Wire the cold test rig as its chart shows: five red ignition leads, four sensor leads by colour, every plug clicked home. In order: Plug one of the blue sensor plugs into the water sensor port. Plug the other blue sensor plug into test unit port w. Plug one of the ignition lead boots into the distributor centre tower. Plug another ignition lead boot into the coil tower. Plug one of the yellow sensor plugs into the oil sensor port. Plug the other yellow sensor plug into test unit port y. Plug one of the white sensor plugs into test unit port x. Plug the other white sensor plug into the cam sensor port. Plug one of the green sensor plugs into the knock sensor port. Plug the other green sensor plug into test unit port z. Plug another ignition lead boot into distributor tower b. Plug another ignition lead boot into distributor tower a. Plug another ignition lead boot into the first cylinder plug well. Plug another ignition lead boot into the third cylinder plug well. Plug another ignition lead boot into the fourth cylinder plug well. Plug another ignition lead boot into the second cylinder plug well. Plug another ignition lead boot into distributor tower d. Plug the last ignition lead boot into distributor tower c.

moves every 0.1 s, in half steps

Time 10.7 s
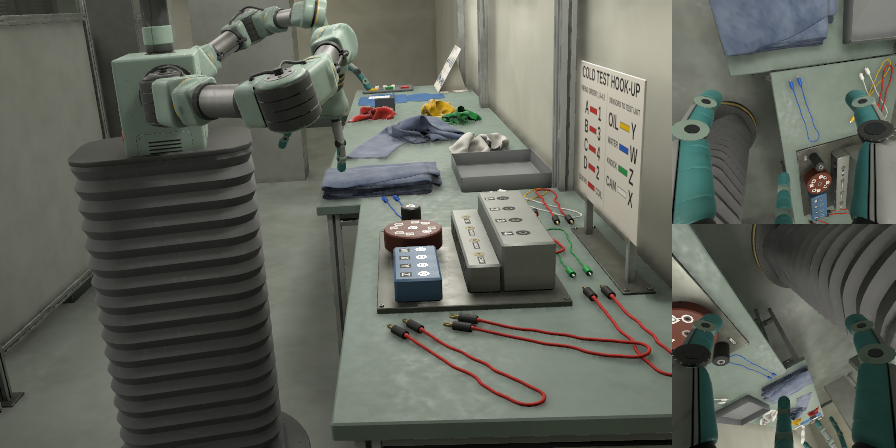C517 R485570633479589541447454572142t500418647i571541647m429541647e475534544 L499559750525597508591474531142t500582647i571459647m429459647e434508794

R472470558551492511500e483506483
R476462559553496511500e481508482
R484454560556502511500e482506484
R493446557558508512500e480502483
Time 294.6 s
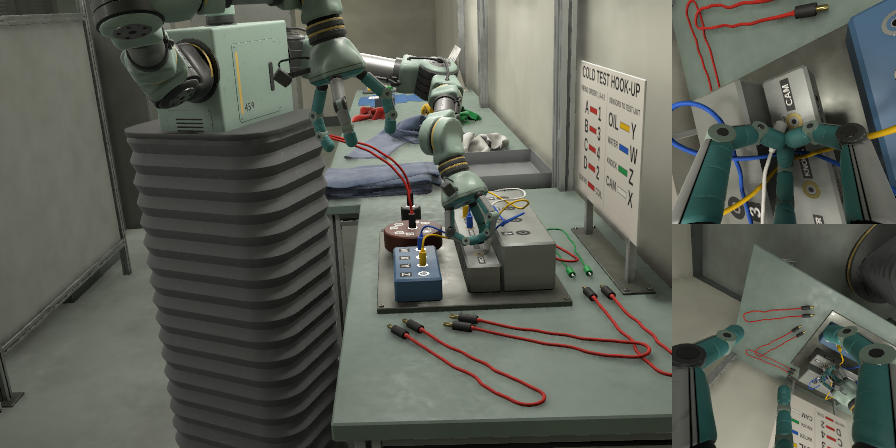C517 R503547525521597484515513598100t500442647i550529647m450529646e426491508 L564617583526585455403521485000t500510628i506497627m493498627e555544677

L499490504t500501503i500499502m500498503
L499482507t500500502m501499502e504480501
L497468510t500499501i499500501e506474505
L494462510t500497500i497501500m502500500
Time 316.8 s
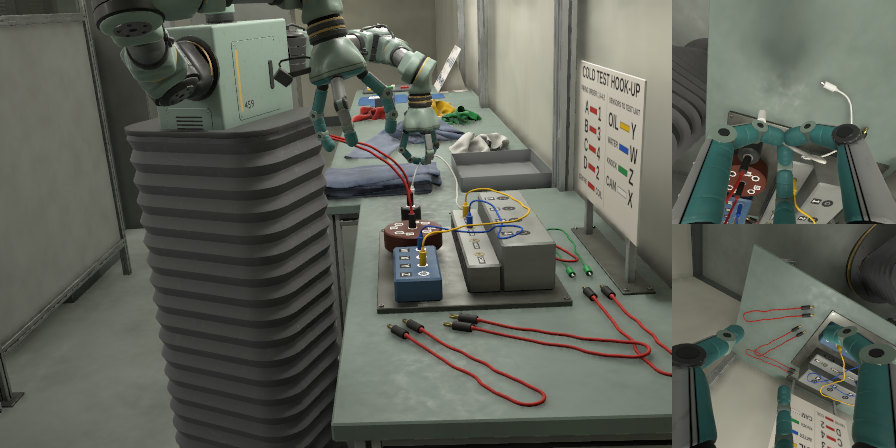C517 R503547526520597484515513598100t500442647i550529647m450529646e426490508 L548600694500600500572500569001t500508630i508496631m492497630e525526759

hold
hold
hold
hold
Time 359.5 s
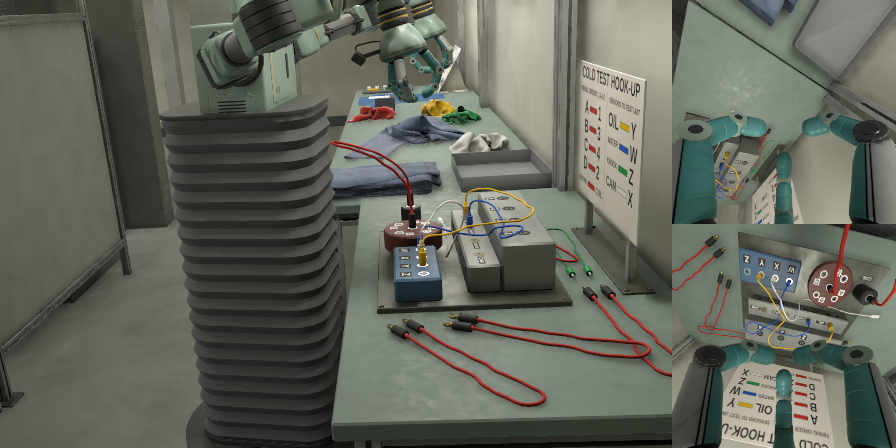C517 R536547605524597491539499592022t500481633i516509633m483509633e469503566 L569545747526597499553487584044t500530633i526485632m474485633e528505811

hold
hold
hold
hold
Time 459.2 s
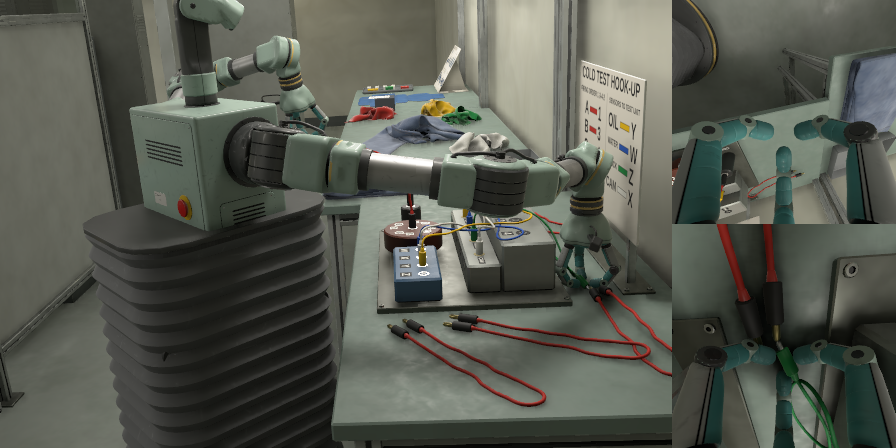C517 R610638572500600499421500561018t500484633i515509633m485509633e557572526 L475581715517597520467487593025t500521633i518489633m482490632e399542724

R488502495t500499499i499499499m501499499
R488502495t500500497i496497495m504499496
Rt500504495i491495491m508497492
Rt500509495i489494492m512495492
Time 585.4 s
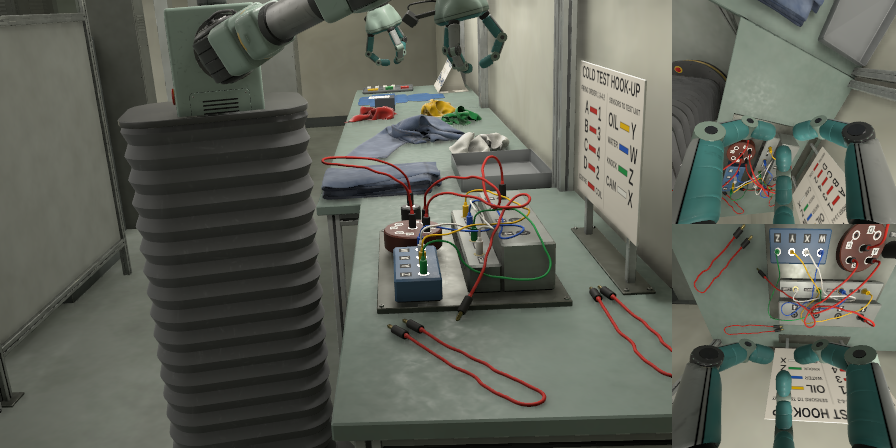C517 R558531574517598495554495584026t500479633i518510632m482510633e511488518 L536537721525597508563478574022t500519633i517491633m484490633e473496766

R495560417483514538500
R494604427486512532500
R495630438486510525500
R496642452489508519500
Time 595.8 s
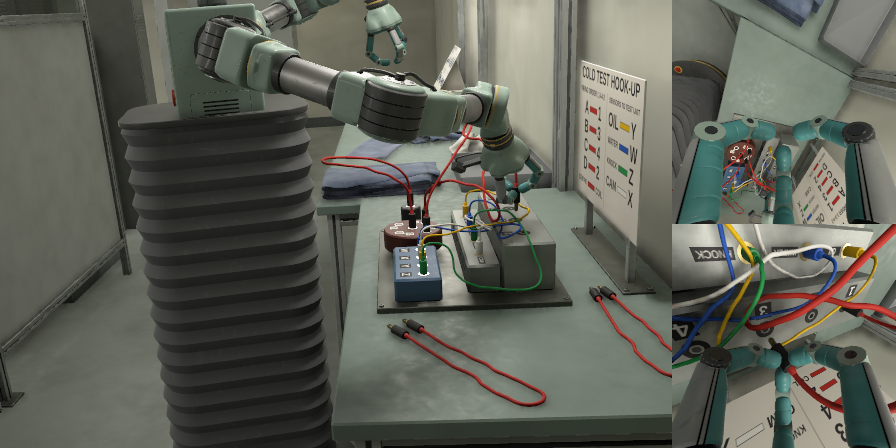C517 R584597600533584544550445567012t500488631i513506632m487506632e517538523 L536537721525597508563478574022t500519633i517491633m484490633e473496766

R487526502497500503500
R493520502
R502514501
R504510501
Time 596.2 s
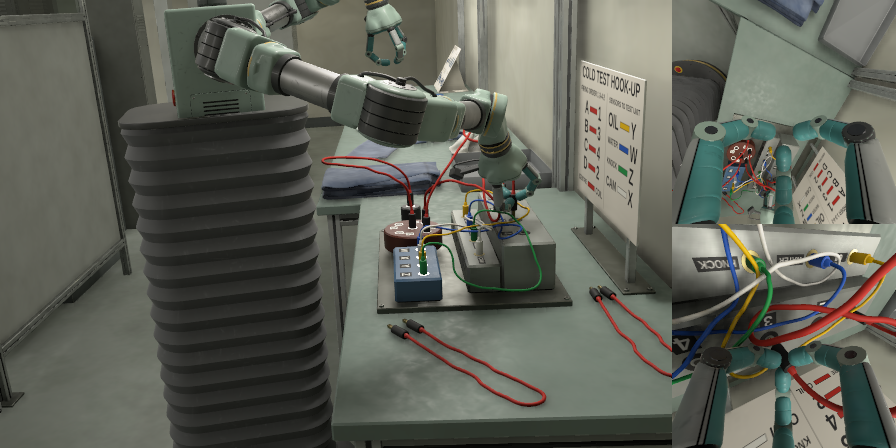C517 R583601601531585543551447568012t500488631i513506632m487506632e517539524 L536537721525597508563478574022t500519633i517491633m484490633e473496766

R504508501
R500506500
R498508499
R496508499497500500500
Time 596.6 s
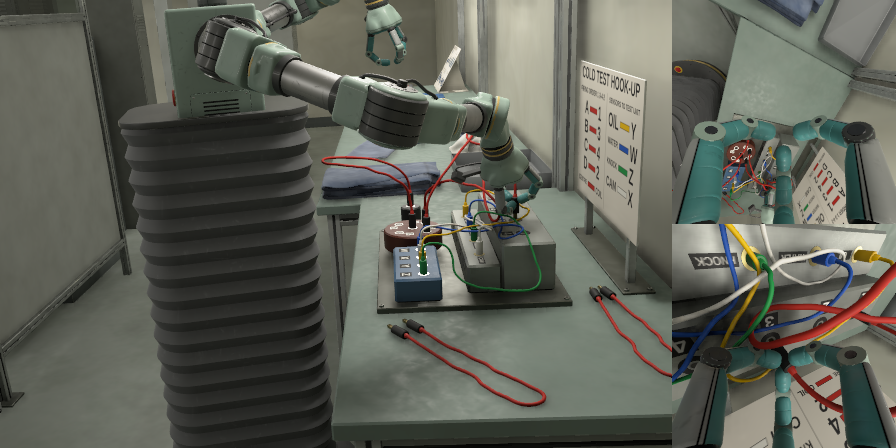C517 R584602601531585543551447568012t500488631i513506632m487506632e517540525 L536537721525597508563478574022t500519633i517491633m484490633e473496766

R496508499490500505500
R496506499481500513500
R497506497476500519500
R497506497472500521500
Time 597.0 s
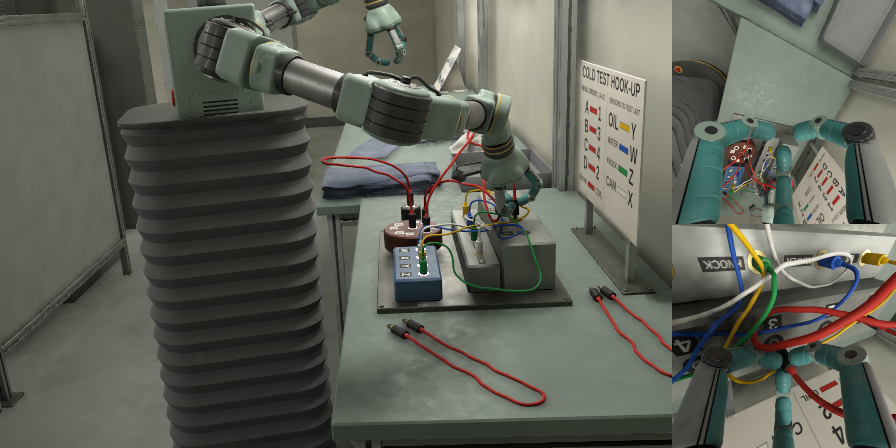C517 R583603601529588538552452571011t500489630i513506632m487506632e520539528 L536537721525597508563478574022t500519633i517491633m484490633e473496766

R495506496471500522500
R494502495472500521500
R494500495479500516500i486494491m514493491
Rt500505497
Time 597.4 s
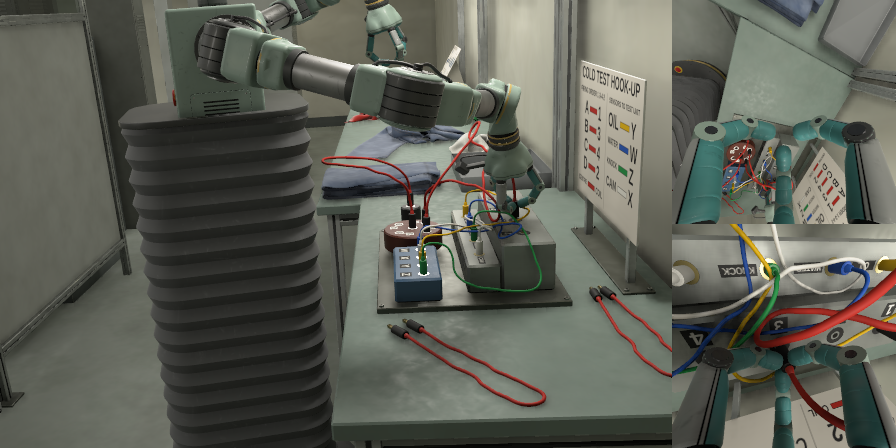C517 R583604600517596523557471577010t500490630i513506632m487506632e525535535 L536537722524597508563478574022t500519633i517491633m484490633e473496766

hold
Rt500506497
hold
hold
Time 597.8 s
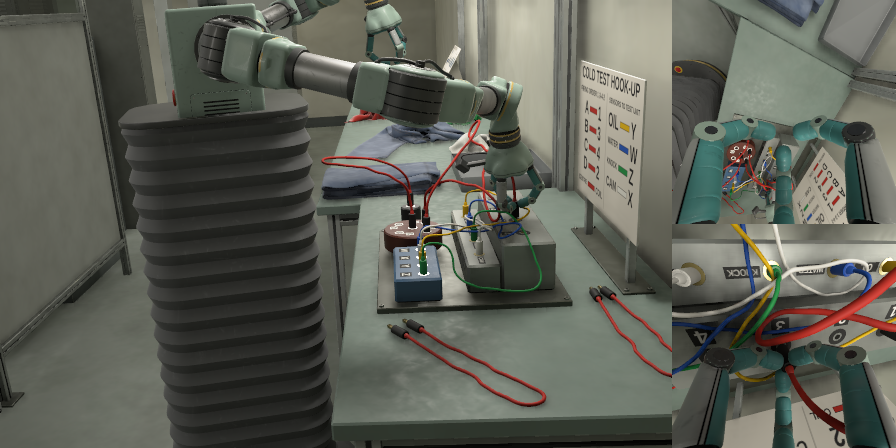C517 R583604600516596521557473578010t500491630i513506632m487507633e526535536 L536537721525597508563478574022t500519633i517491633m484490633e473496766

R496502499492500506500t500504497i487494492m513494492
R497502500487500510500t500499499i493497495m507497495
R500502503481500516500t500493501i500501499m500501499
R502502504479500516500t500491502i503503500m497503500
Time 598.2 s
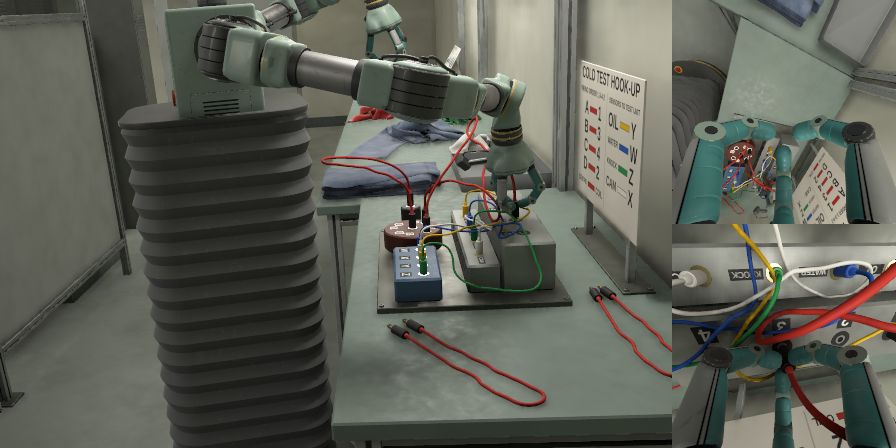C517 R583604600511598515558481579014t500487631i514506632m486507632e528534539 L536537721525597508563478574022t500519633i517491633m484490633e473496766

R505502507481500516500i503504501
R505500510484500513500i503504501m498503501
Ri501502500
R500496503493500505500m499500500
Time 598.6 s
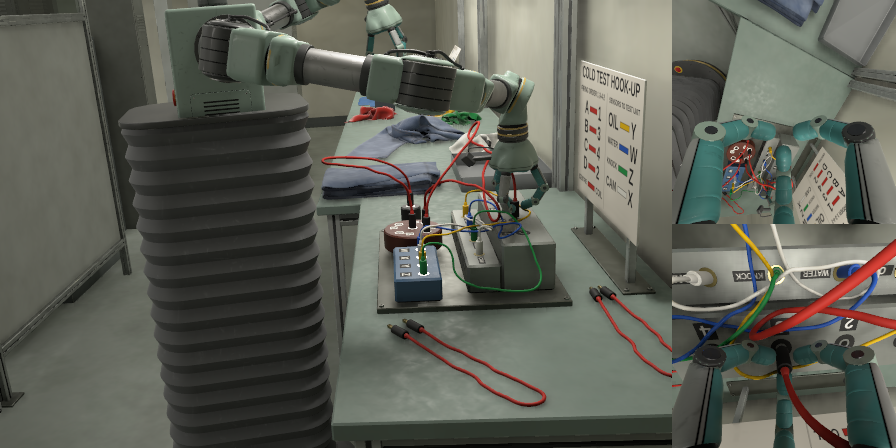C517 R584605601505600507559492580022t500482632i517510633m484510633e532532547 L536537721524597508563478574022t500519633i517491633m484490633e473496766

R499496502497500500500i499499500m500499500
R498496499t500505500i497498500m504497500
Ri496497500
R497496497i496497500m505498500
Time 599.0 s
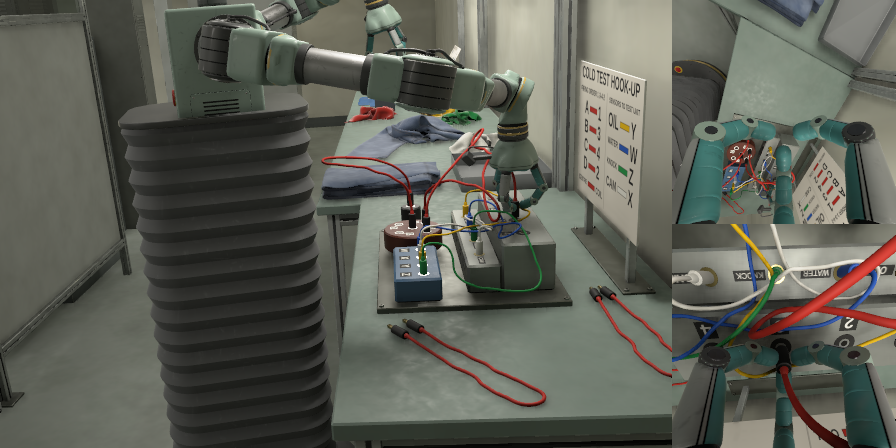C517 R584605601504600506559493580015t500485633i514508633m487507633e532532548 L536537721525597508563478574022t500519633i517491633m484490633e473496766

Rt500499500i496497500m505498500
Ri496497500m501500500
R497498497t500504498i495497497m506497496
R494500495t500512492i486492488m515491487
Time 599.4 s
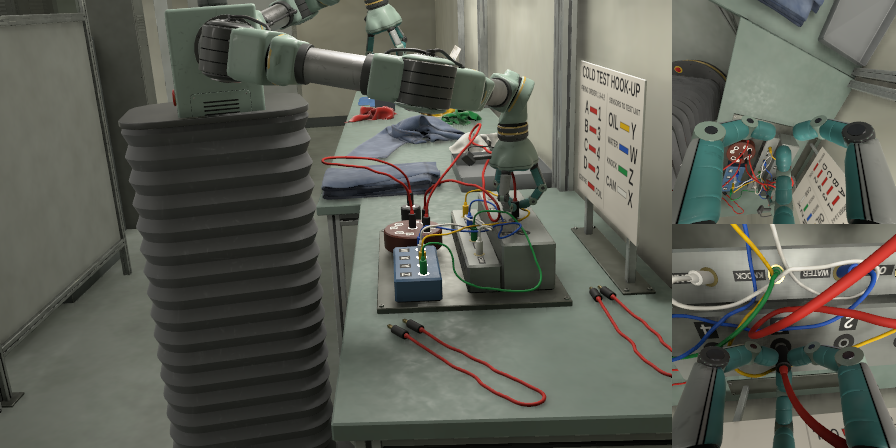C517 R584605601504600506559493580012t500485632i512506633m488507633e532532548 L536537721525597508563478574022t500519633i517491633m484490633e473496766

R494504495t500515490i482490484m519489484
R494506495
R495512496t500514491
R495518496t500515489i481489483m520488482
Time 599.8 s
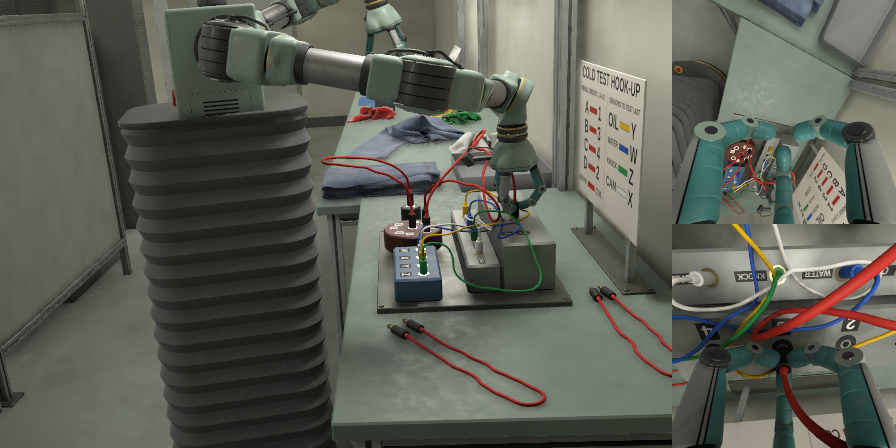C517 R584605601505600506559492580010t500486632i511506632m489507632e532532548 L536537721525597508563478574022t500519633i517491633m484490633e473496766

R497522497t500517488i479488481m522487480
R497524497t500519486i477487478m524486477
R495524496
R495520496
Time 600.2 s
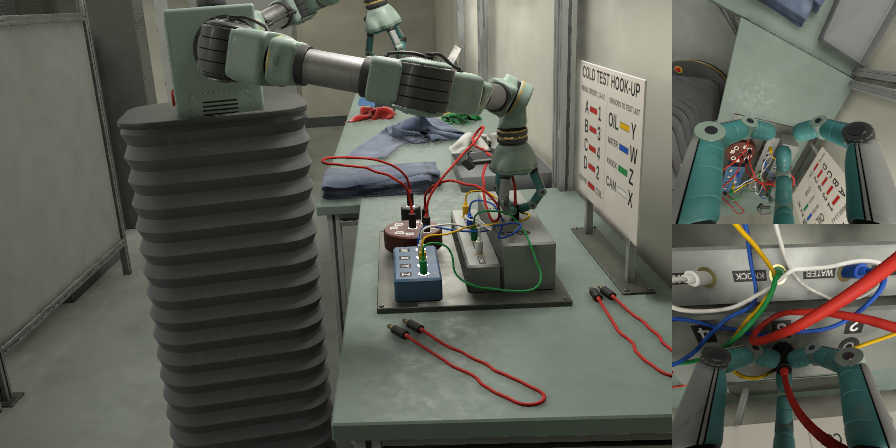C517 R584607601505600506559492580010t500487631i511507632m489507632e532533548 L535537722525597508563478574022t500519633i517491633m484490633e473496766

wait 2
R495512496
R495506496
R495500496
R495498496
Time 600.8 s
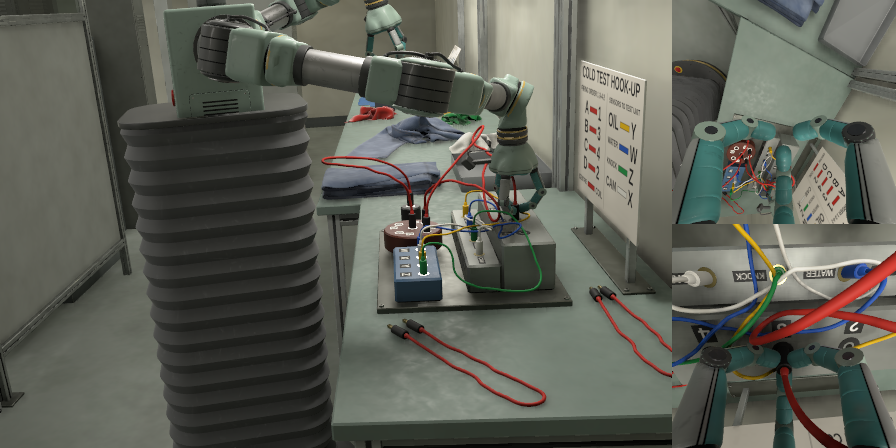C517 R584607601505600506559493580010t500487632i511507632m489507632e532533548 L536537722525597508563478574022t500519633i517491633m484490633e473496766

hold
hold
R494498498
Rt500513490i483489484m519489483
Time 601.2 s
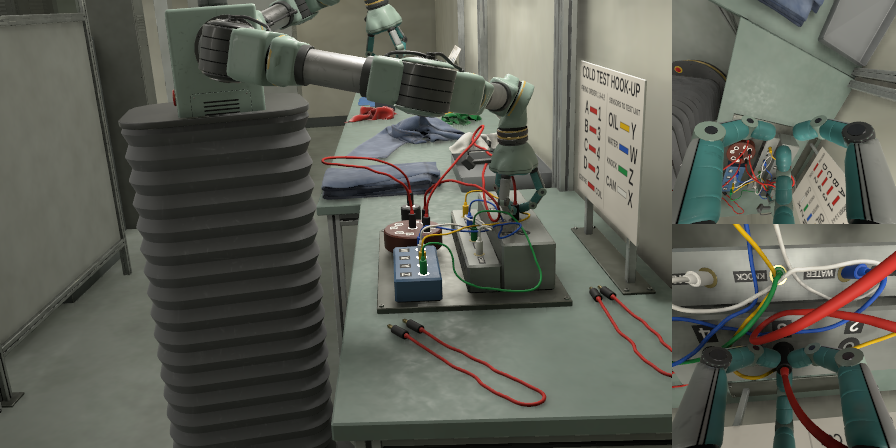C517 R584607600504600506559493580010t500487632i511507632m489507632e532533548 L536537722525597508563478574022t500519633i517491633m484490633e473496766

Rt500503497i494496495m507495494
Rt500496500i503501500m498501500
Rt500495501i505502501m496502501
Rt500495501i505502501m496502500
R497496497t500496501i505502501m496502500
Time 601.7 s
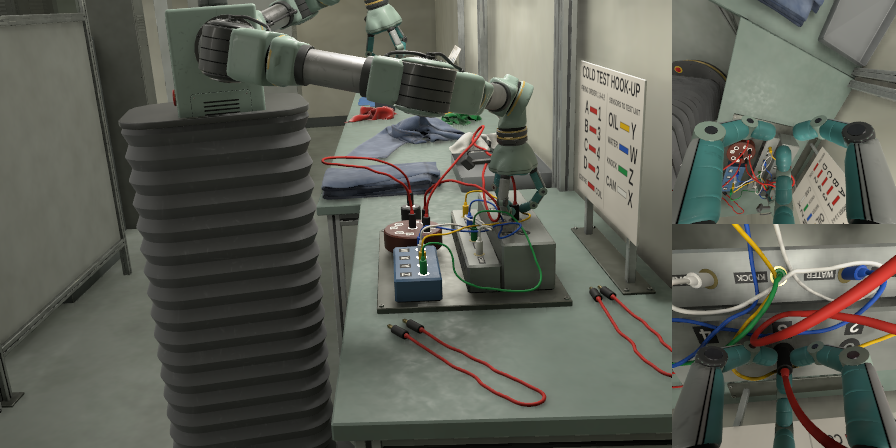C517 R583607600504600506559493580018t500483632i514509633m485509633e532533547 L536537721525597508563478574022t500519633i517491633m484490633e473496766

R498484499t500498500i502501500m496502500
R498468496m499500500
R497442497
R494420495
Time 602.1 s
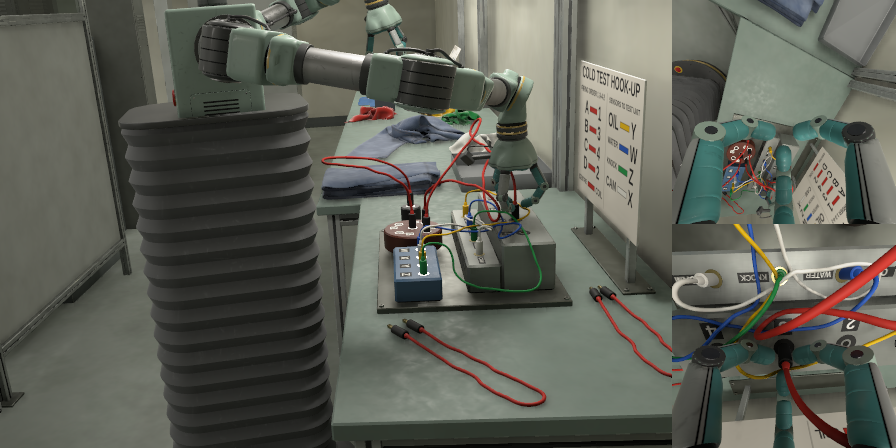C517 R583603600504600506559493580023t500481632i517509633m483510633e532531547 L536537721525597508563478574022t500519633i517491633m484490633e473496766

R494390495
R494366495500498500500
R492348494498494499500
R488342492498490496500
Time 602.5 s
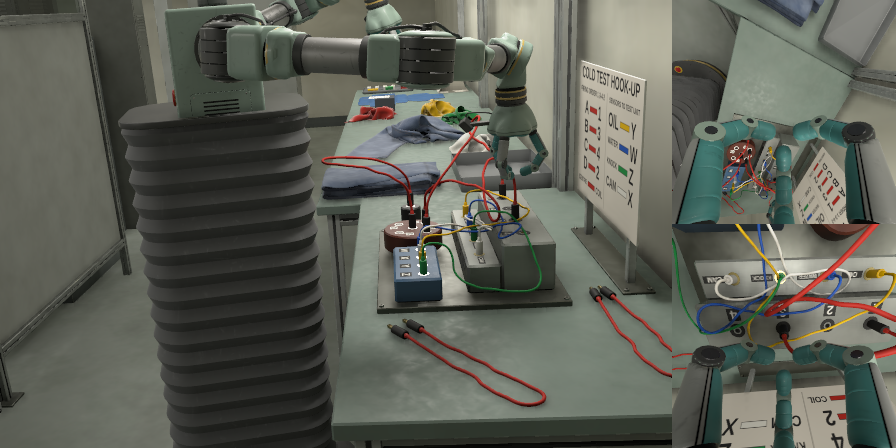C517 R583584599505600506559493581023t500481632i517509633m483509632e532520544 L536537721525597508563478574022t500519633i517491633m484490633e473496766

R482342487497486495500
R476344482497484495500
R471348475495480493500
R464350472496476492500
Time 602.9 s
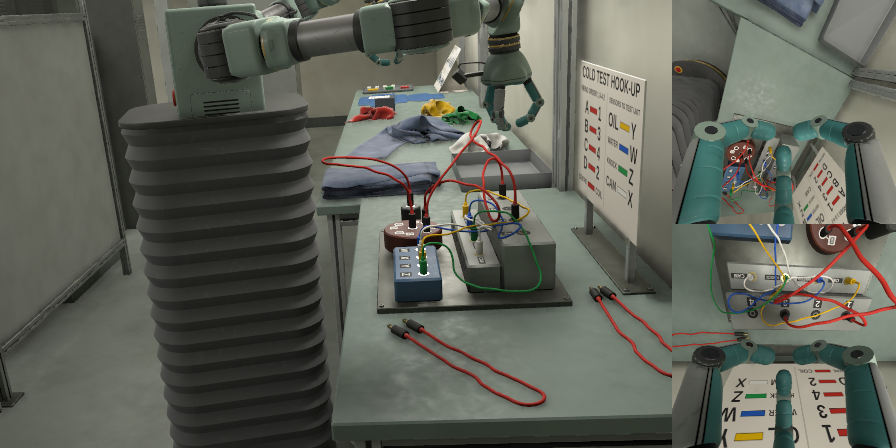C517 R580562598507600505553492585023t500481632i517509633m483509632e530505540 L536537721525597508563478574022t500519633i517491633m484490633e473496766

R454358461493472489500
R444368455492468488500
R433388446490462487500
R424410438489458485500
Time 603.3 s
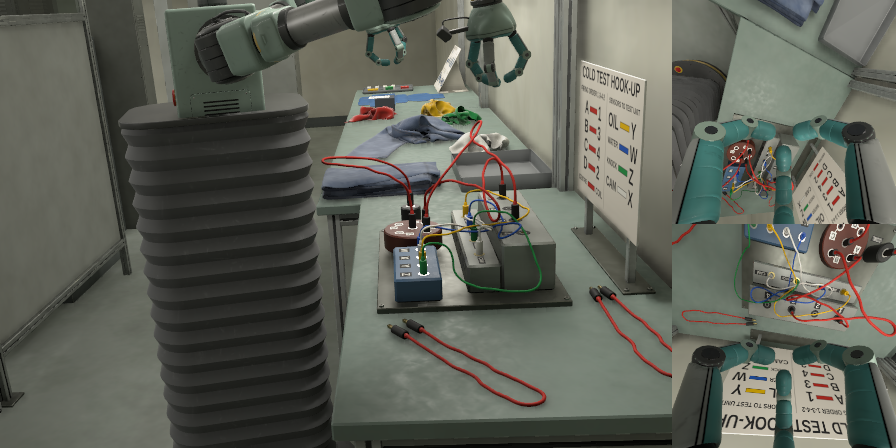C517 R572538590514599503535492593023t500481632i517509633m483509632e524493532 L536537721525597508563478574022t500519633i517491633m484490633e473496766

R419450434486452483500
R421486433484452481500
R439522448486458486500
R459538465489470491500
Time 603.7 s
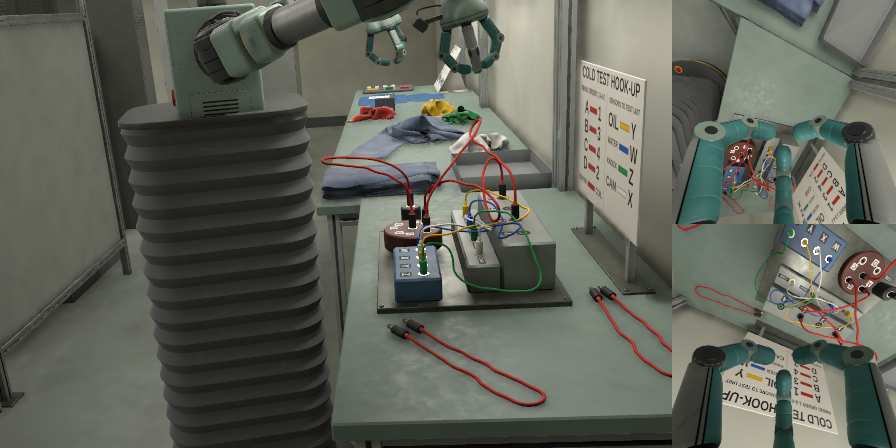C517 R561533580524597500510497599023t500481632i517509633m483509632e514492520 L536537721525597508563478574022t500519633i517491633m484490633e473496766

R479534485
hold
R497504500498498499500
hold
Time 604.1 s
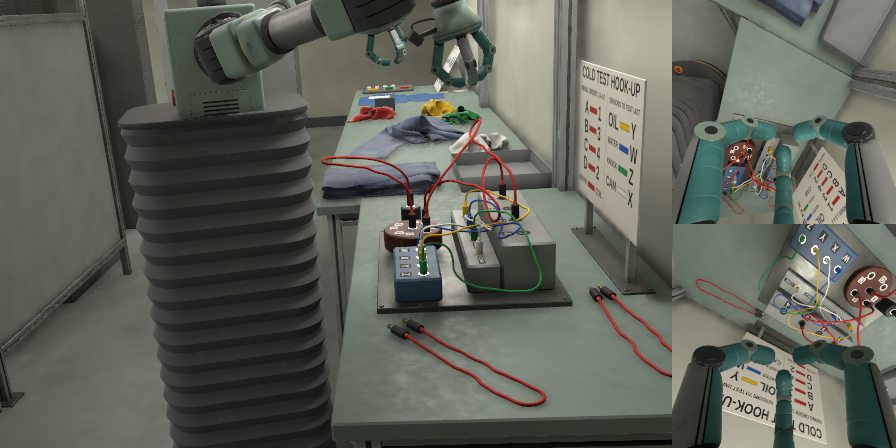C517 R559537578526597499503500600023t500481632i517509633m483509632e513495517 L536537721524597508563478574022t500519633i517491633m484490633e473496766

hold
hold
hold
hold
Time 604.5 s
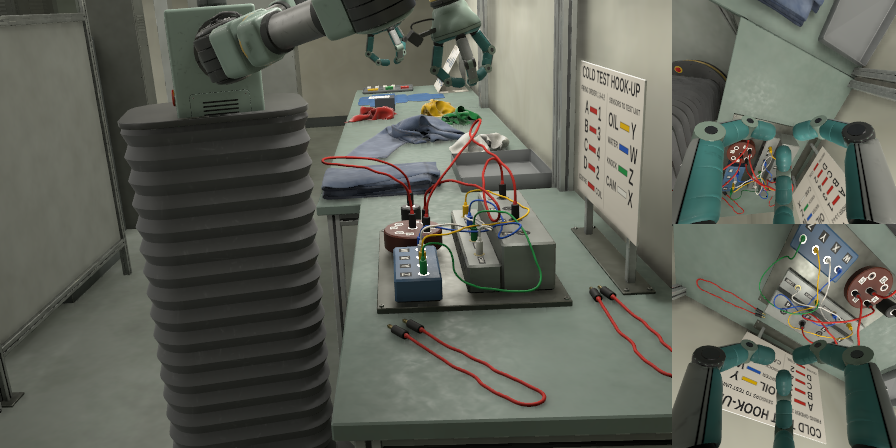C517 R558537578526597499502500600023t500481632i517509633m483509632e512495517 L536537721525597508563478574022t500519633i517491633m484490633e473496766

R498498499
hold
R496498499
R496498499
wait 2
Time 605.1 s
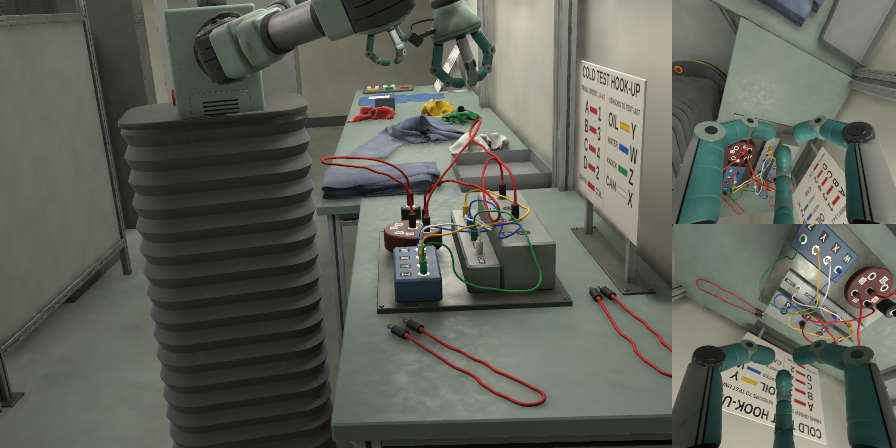C517 R558537578526597499502500600023t500481632i517509633m483509632e512496517 L536537721525597508563478574022t500519633i517491633m484490633e473496766

B500499501
B497496505
B492488514
B487479526
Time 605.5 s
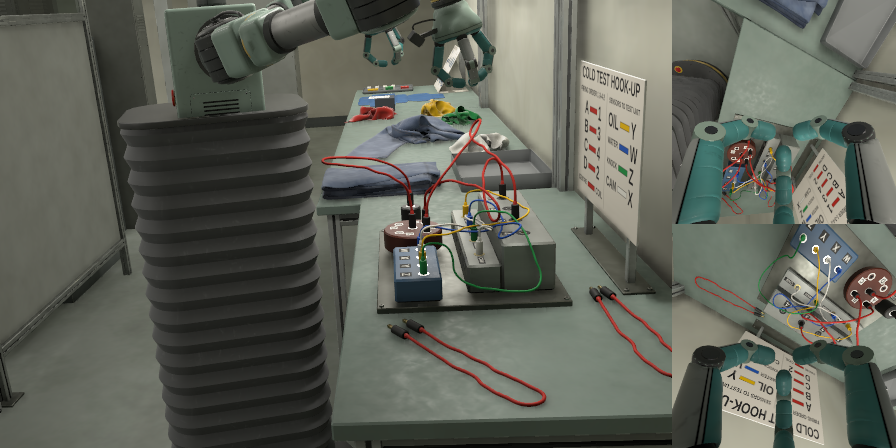C517 R559538579526597499500501600023t500481632i517509633m483509632e513496516 L533538722524597508562478576022t500519633i517491633m484490633e470496764

B482469537
B477461546
B472453554
B469447561
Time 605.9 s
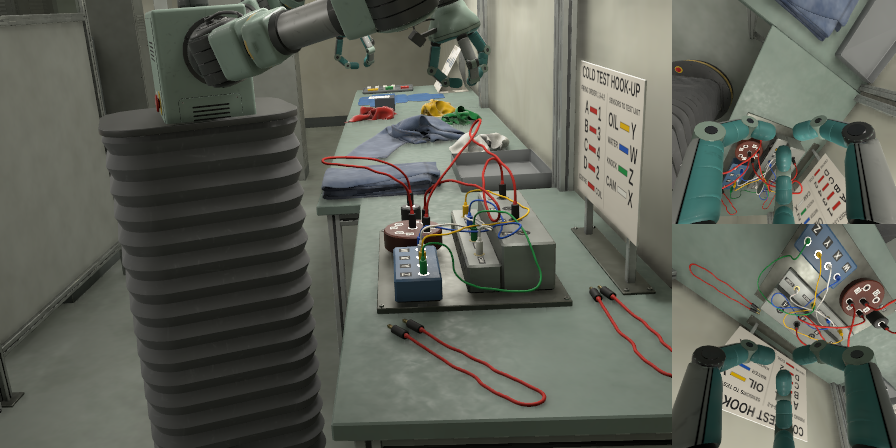C517 R557537578526597503489500599023t500481632i517509633m483509632e520496510 L515537717523597511553478582022t500519633i517491633m484490633e448495752

B467441567
B466438572
B465436575
B465436575
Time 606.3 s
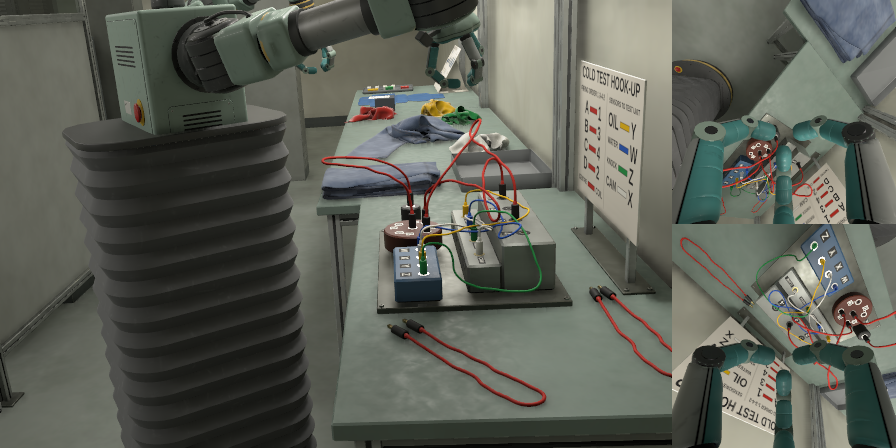C517 R557537578525597508470500595023t500481632i517509633m483509632e533496505 L488537706521597516536478591022t500519633i517491633m484490633e415496727

B465436574
B466438571
B468442567
B470448560
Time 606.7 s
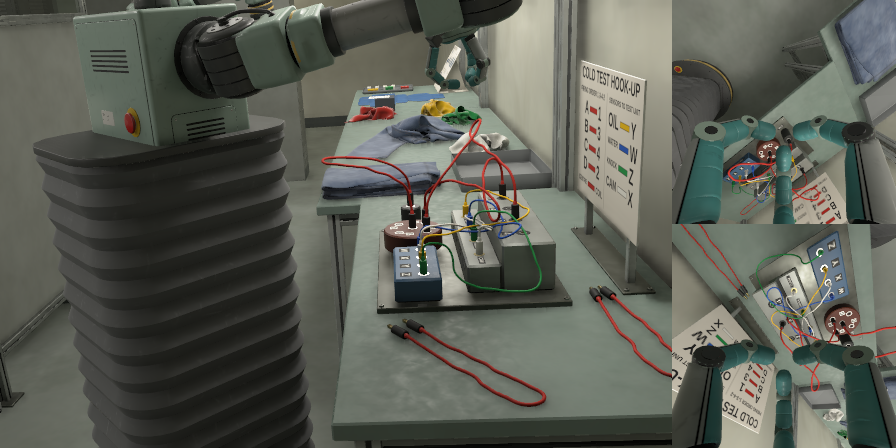C517 R556537576523597513449500586023t500481632i517509633m483509632e548496501 L461537686517597520515478596022t500519633i517491633m484490633e387496695

B474455553
B478463544
B483471535
R495498506500500500500 B488480524
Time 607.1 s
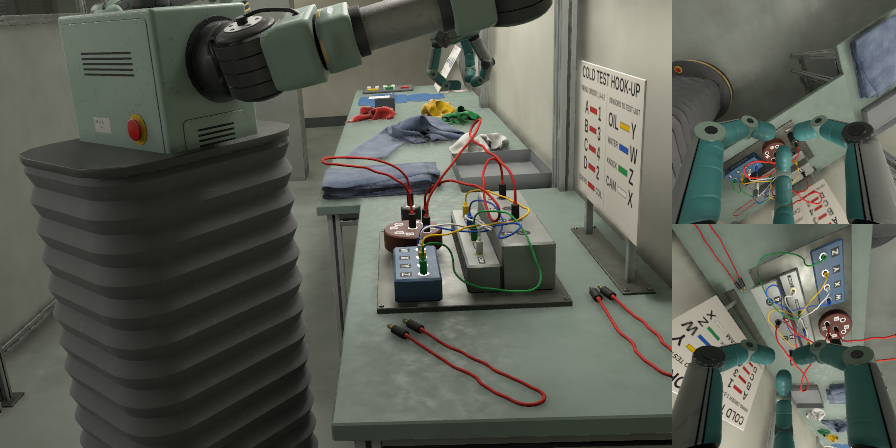C517 R556538576521597516440500580023t500481632i517509633m483509632e557496501 L449537674514597522504478597022t500519633i517491633m484490633e373496672

B493489513
hold
R496496502
hold
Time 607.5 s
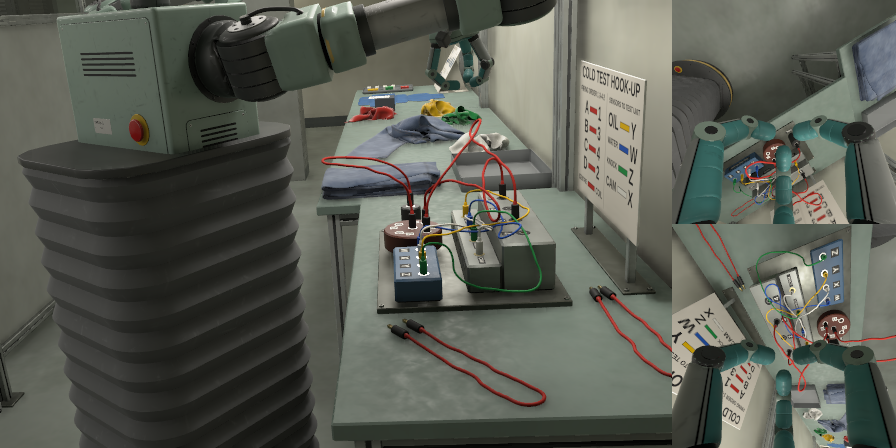C517 R556538577520597516438500579023t500481632i517509633m483509632e559496500 L447537673514597522502478597022t500519633i517491633m484490633e371496668

hold
hold
hold
hold
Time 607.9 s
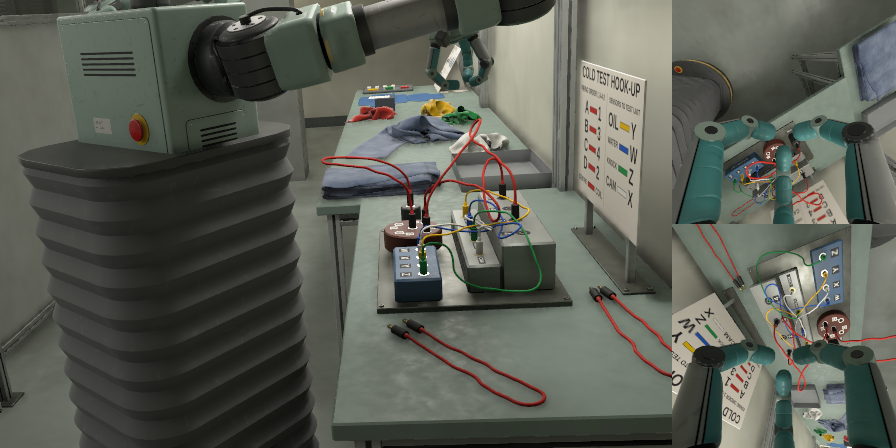C517 R556537576521597516438500579023t500481632i517509633m483509632e559496500 L447537673514597522502478597022t500519633i517491633m484490633e371496668

hold
hold
R500496500
R511486493499502502500
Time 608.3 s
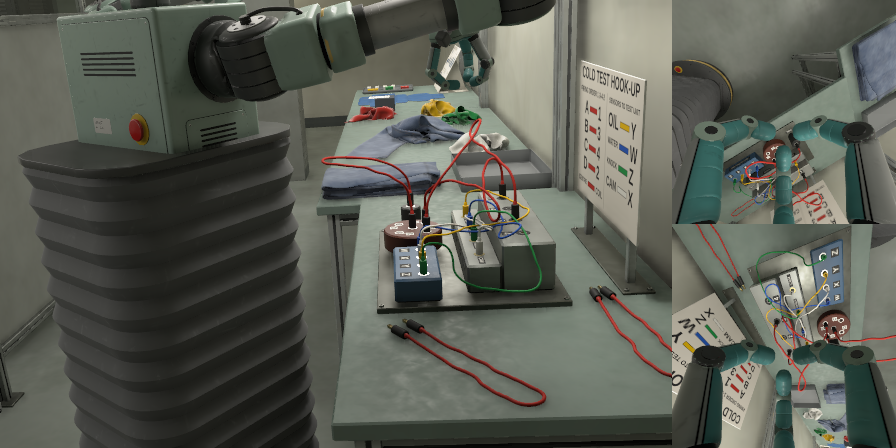C517 R556537576520597516438500579023t500481632i517509633m483509632e559496500 L447537673514597522502478597022t500519633i517491633m484490633e371496668

R530476483498506506500
R561472468495510512500
R593476455494514513500
R616488446493516515500
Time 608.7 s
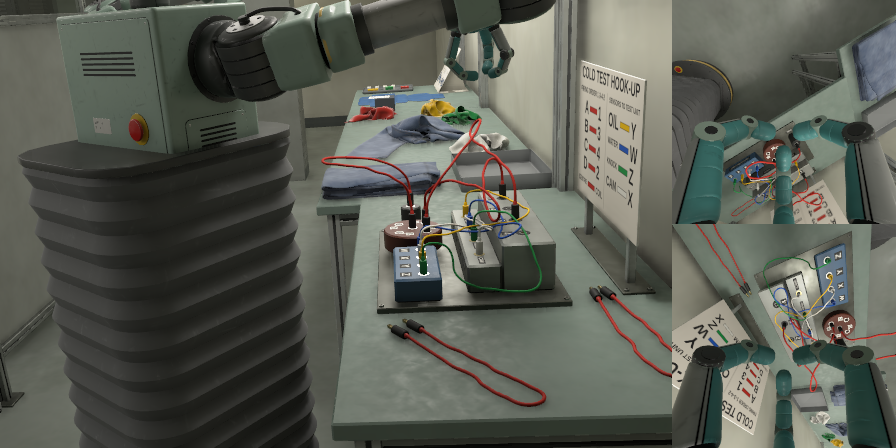C517 R566534572515598512443499582023t500481632i517509633m483509632e559495497 L447537673514597522502478597022t500519633i517491633m484490633e371496668

R627500443491516513500
R629514441491514513500
R626524441491514513500
R620538445491514513500
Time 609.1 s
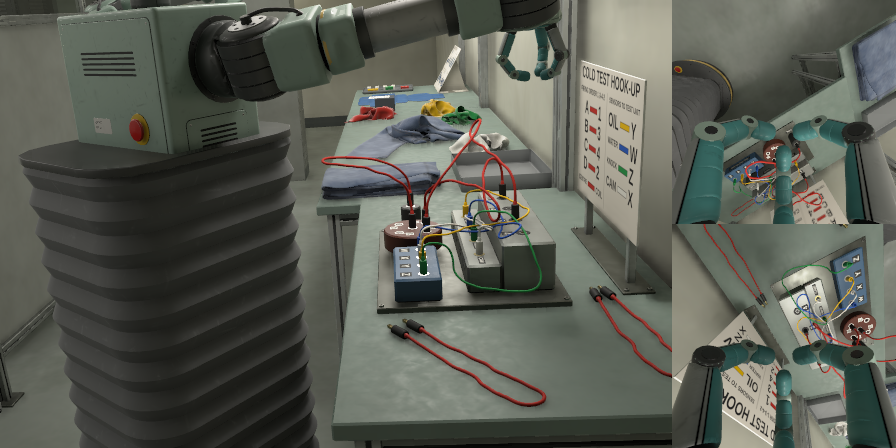C517 R587536563508599507450498587023t500481632i517509633m483509632e559498495 L447537673514597522502478597022t500519633i517491633m484490633e371496668

R613552447490514512500
R600574453491514511500
R583590460492514509500
R557590473495510506500
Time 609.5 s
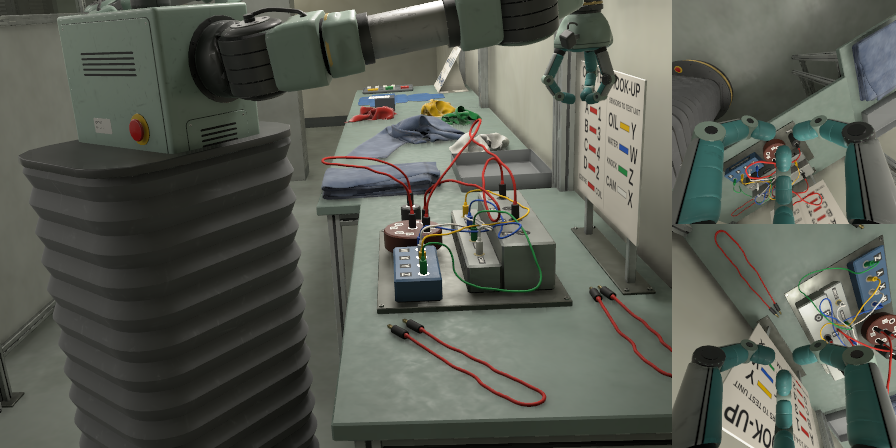C517 R603548556501600502457499590023t500481632i517509633m483509632e560503499 L447537673514597522502478597022t500519633i517491633m484490633e371496668

R531576485496506502500
R511548493
hold
hold
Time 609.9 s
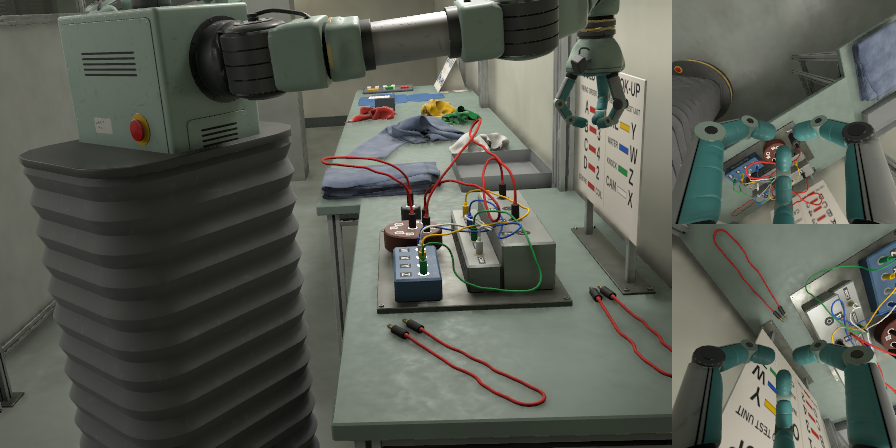C517 R606557554500600500458500591023t500481632i517509633m483509632e561508500 L447537673514597522502478597022t500519633i517491633m484490633e371496668

R496498499500500500500
hold
hold
hold
R498498499 L497500497
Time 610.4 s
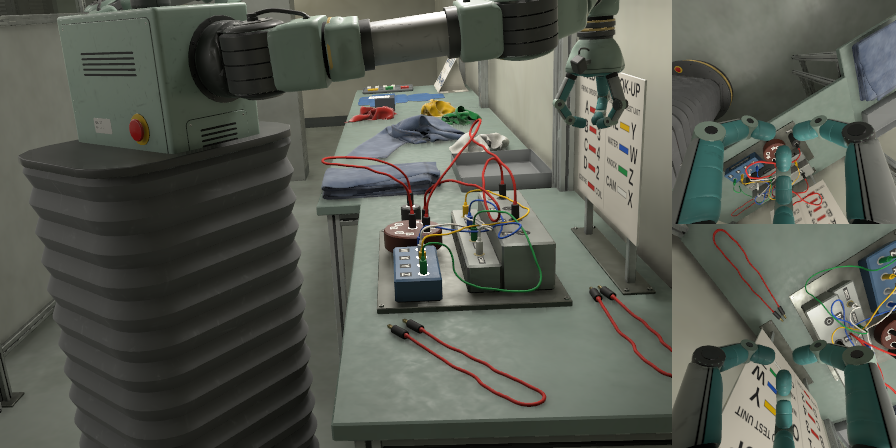C517 R606557554500600500458500591023t500481632i517509633m483509632e561508501 L447537673514597522502478597022t500519633i517491633m484490633e371496668

R498504499e501510511 L497506497e504510501
R496514499e501520511 L497516497e504520501
R496528499e501534508 L496528499e506534502
R496540499e501542508 L497540500e506544502
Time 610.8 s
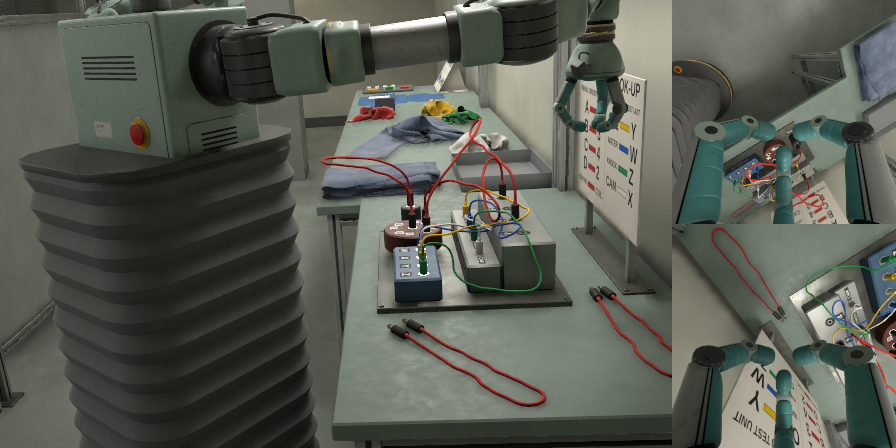C517 R606559554500600500458500591023t500481632i517509633m483509632e561511501 L447539673514597522502478597022t500519633i517491633m484490633e371498668

R498550499e501550508 L497550500e506552502
R498556499e501556508 L498558499e504558501
R497560497e501562508 L498560499e504562501
R497558497e501564508 L498558499e504562501
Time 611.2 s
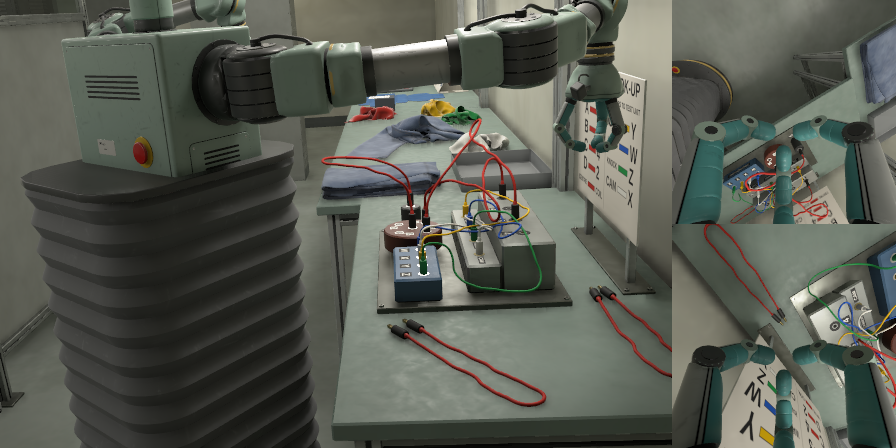C517 R606568554500600500458500591023t500481632i517509633m483509632e561519501 L447549673514597522502478598022t500519633i517491633m484490633e371507668

R496558499e501564508 L497558500e504564501
R497556500e501562508 L496558499e504564501
R497556500e501560508 L496558499e504562501
R497552500e501558511 L497554497e504558501
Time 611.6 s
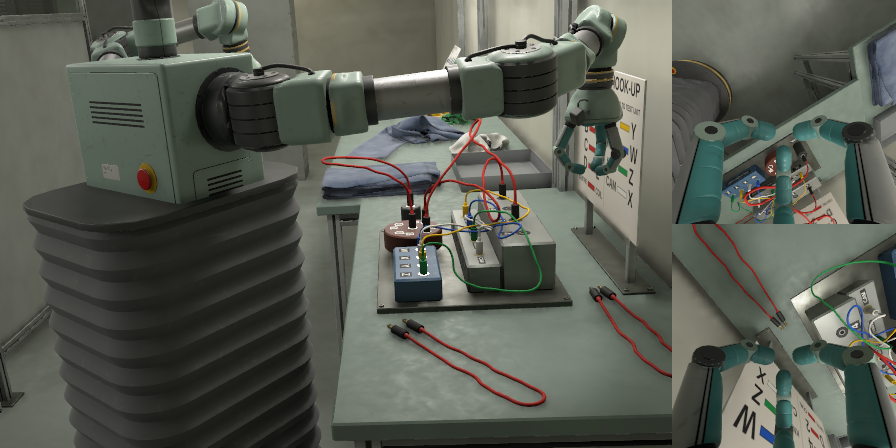C517 R606578554500600500458500591023t500481632i517509633m483509632e561529500 L447559673514597522502478597022t500519633i517491633m484490633e370517668

R497552500e501558508 L498554499e506558502
R497548497e501552508 L498548499e506552502
R497544497e501548508 L498544499e506548502
R497540497e501544508 L498540499e504544501
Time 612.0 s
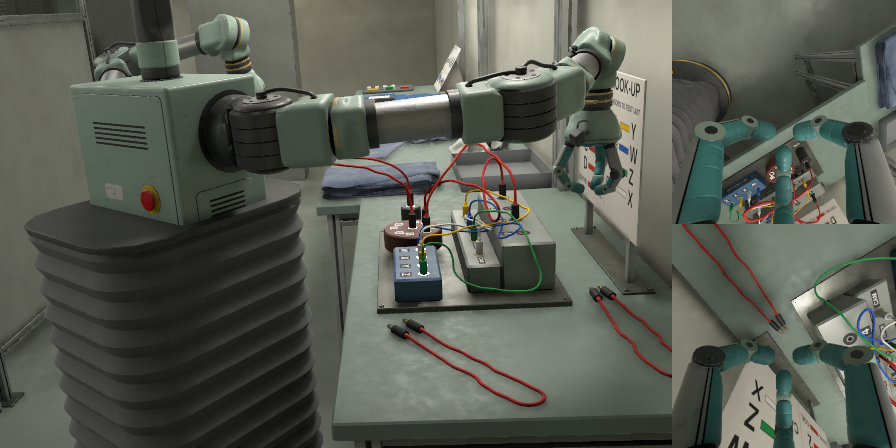C517 R606586554500600500458500591023t500481632i517509633m483509632e561537501 L447566673514597522502478597022t500519633i517491633m484490633e371525668

R496542499e501548508 L497542497e504548501
R497544500e501550508 L496544499e504550501
R497542500e501548508 L497544500e504548501
R498542499e501546508 L497544500e504548501
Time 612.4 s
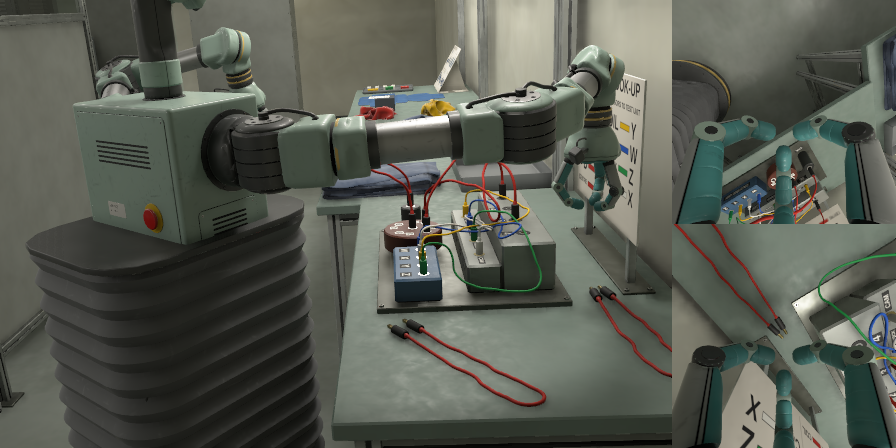C517 R606594554500600500458500591023t500481632i517509633m483509632e561545501 L447574673514597522502478597022t500519633i517491633m484490633e371533668

R498542499e501546508 L498544499e504548501
R497544497e501548508 L497544497e504550501
R496546499e501552508 L498546499e504552501
R496548499e501554508 L498548499e504554501
